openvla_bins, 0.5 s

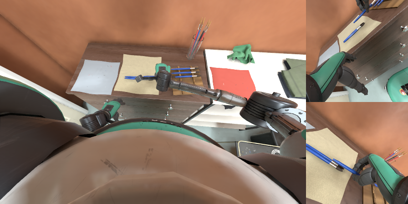R 33 -151 604, 1 17 99, 4 -99 17, 7, tips 15 36 124, 24 58 125, 6 58 125, -10 42 56, -22 42 51. L -184 61 573, 0 38 92, -15 91 -38, 96, tips 15 12 123, 21 -106 124, 4 -106 125, -13 -107 122, -28 -104 102. Base. Head 9 66. Camera 720, 0 -38 -92

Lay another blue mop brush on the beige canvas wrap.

53 128 138 129 132 138 0 128 128 128 128 128 128 128 128 128 128 128 128 128 128 128 128 128 128 128 128 128 255 128 128 128 128 128 128 128 128 128 128 128 128 128 128 128 128 128 128 128 128
